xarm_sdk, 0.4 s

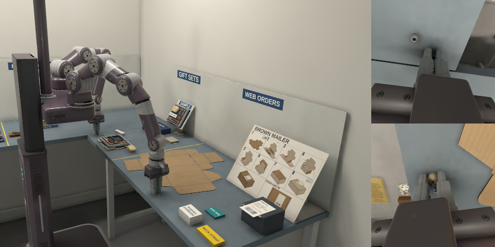R 269 -559 15, -1 0 -100, 99 16 -1, 17. L 273 292 19, 0 0 -100, -100 1 0, 7. Base. Camera -345 -1752 742, 51 81 -29, 85 -52 4
right.set_servo_cartesian([269.4, -559.4, 15.5, -179.4, 0.0, 99.4])
right.set_gripper_position(152)
left.set_servo_cartesian([272.6, 292.3, 18.9, 179.9, 0.0, -90.4])
left.set_gripper_position(65)
base.move(0.0, 0.0, 0.0)

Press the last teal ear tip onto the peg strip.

right.set_servo_cartesian([269.2, -559.2, 15.2, -179.4, -0.1, 99.4])
right.set_gripper_position(97)
left.set_servo_cartesian([274.4, 271.4, 50.7, 179.9, 0.0, -90.2])
left.set_gripper_position(48)
